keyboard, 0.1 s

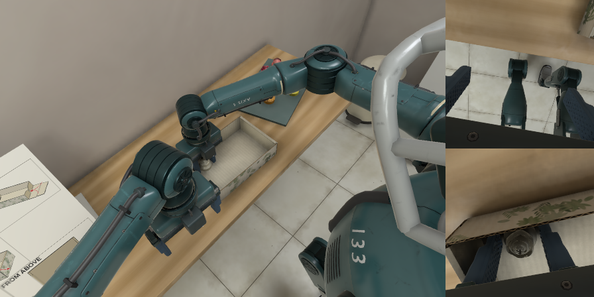R -109 643 424, 0 100 0, 75 0 66, 44. L -106 506 191, -1 100 0, 75 1 66, 110. Base. Camera 1477, -7 80 59, 100 9 0

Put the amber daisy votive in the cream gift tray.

R> a1 r17 w1 z6
